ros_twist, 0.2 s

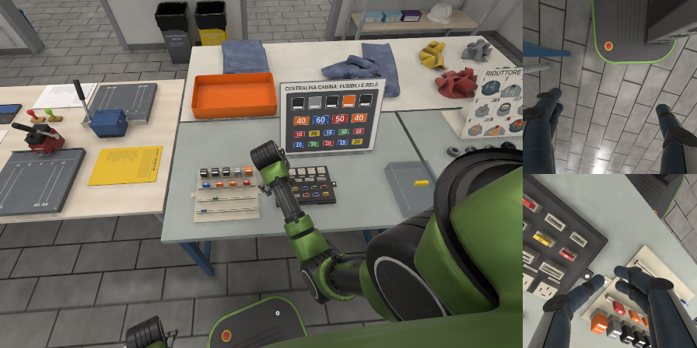R 510 -216 882, -5 15 -99, -47 87 16, 13, tips 0 -16 146, 12 14 147, -12 14 146. L 129 253 720, 4 2 -100, -99 11 -4, 126, tips 0 75 145, 12 -74 147, -12 -74 147. Base. Head -21 56. Camera 98 -25 1655, 52 -20 -83, -35 -94 0

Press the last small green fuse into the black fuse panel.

right_twist: {linear: {x: 0.077, y: 0.211, z: 0.000}, angular: {x: 0.00, y: 0.00, z: 0.00}}
right_gripper: {position: 0.013}
right_thumb: {thumb_x: 0.000, thumb_y: 0.000, thumb_z: 0.000}
right_index: {index_x: 0.000, index_y: 0.000, index_z: 0.000}
right_middle: {middle_x: 0.000, middle_y: 0.000, middle_z: 0.000}
left_twist: {linear: {x: 0.000, y: 0.000, z: 0.000}, angular: {x: 0.00, y: 0.00, z: 0.00}}
left_gripper: {position: 0.126}
left_thumb: {thumb_x: 0.000, thumb_y: 0.000, thumb_z: 0.000}
left_index: {index_x: 0.000, index_y: 0.000, index_z: 0.000}
left_middle: {middle_x: 0.000, middle_y: 0.000, middle_z: 0.000}
cmd_vel: {linear: {x: 0.000, y: 0.000}, angular: {z: 0.00}}
head: {pan: 0.00, tilt: 0.00}
